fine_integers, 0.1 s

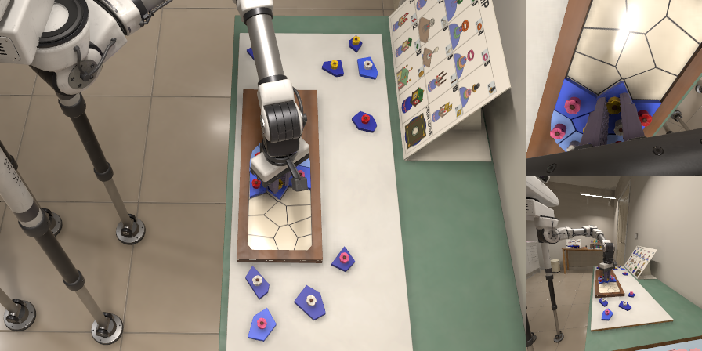R 631 -52 55, -1 1 -100, -72 -70 0, 16. Base. Camera 680 -727 1246, -6 50 -86, 99 11 0
63096,-5225,5471,-28909,12212,138,1625,0,0,0

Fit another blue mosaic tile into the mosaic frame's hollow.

62986,-5237,5026,-28815,12322,15,25,-21,14,-1
